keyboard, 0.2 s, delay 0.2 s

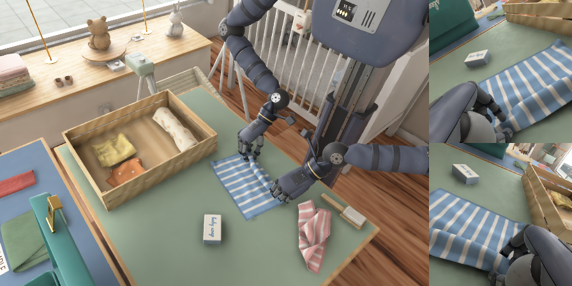R 152 789 684, 5 97 -24, -92 -5 -40, 5, tips 16 32 124, 16 60 125, 6 43 73, -10 40 65, -22 39 59. L 227 789 544, -16 97 19, 87 5 48, 5, tips 16 -31 123, 16 -57 124, 7 -44 72, -10 -40 63, -21 -39 57. Base. Camera 1604, 2 72 69, 100 -3 0

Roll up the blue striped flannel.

R> d2 f1 x5 thumb -1 -1 0 index 0 2 0 middle 0 0 -1 ring 0 1 -1 little 0 1 -2 L> d1 w1 middle 0 0 -2 ring -1 -1 -1 little 0 -1 0
